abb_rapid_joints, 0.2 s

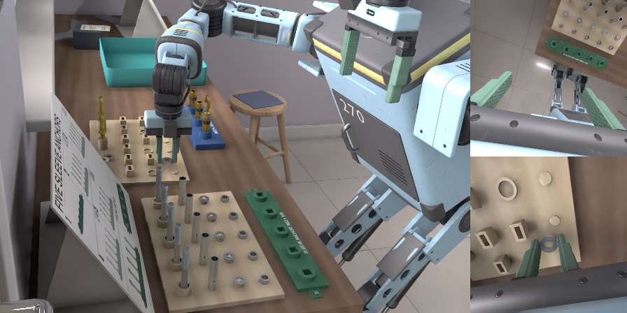R joints 128 41 -111 100 -88 73 -21, 527 -216 41, 0 0 -100, -98 19 0, 27. L joints 25 138 39 107 144 -96 41, 368 278 419, 0 0 -100, 0 -100 0, 110. Torso joints 345. Base. Camera 907 907 689, -40 -79 -47, -91 41 9
T_ROB_R: MoveAbsJ [127.9,40.9,-110.5,99.9,-88.1,73.1,-21.5], vmax, fine, tool0;
T_ROB_R: g_MoveTo 26.8;
T_ROB_L: MoveAbsJ [25.0,137.5,39.5,107.5,143.7,-96.0,40.9], vmax, fine, tool0;
T_ROB_L: g_MoveTo 110.0;
Set_torso [345.1];
Set_base [0.0,0.0,0.0];

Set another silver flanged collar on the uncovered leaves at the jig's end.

T_ROB_R: MoveAbsJ [131.6,44.6,-108.8,103.1,-85.5,77.2,-22.5], vmax, fine, tool0;
T_ROB_R: g_MoveTo 0.6;
T_ROB_L: MoveAbsJ [25.0,137.6,39.5,107.5,143.7,-96.0,40.9], vmax, fine, tool0;
Set_base [-0.1,0.0,0.0];
